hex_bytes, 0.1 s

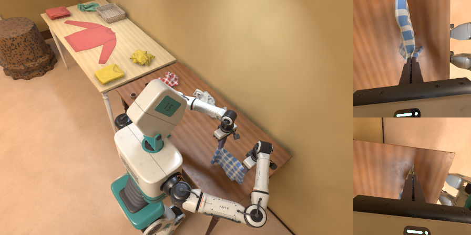R 419 1154 594, -5 100 7, -81 0 -58, 3. L 300 1151 748, 1 100 -1, -82 0 -58, 2. Base. Camera 2118, 3 77 64, 100 -3 0

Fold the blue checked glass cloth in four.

7D07E8823800800800F557DE7F681980381F800F5A800800800
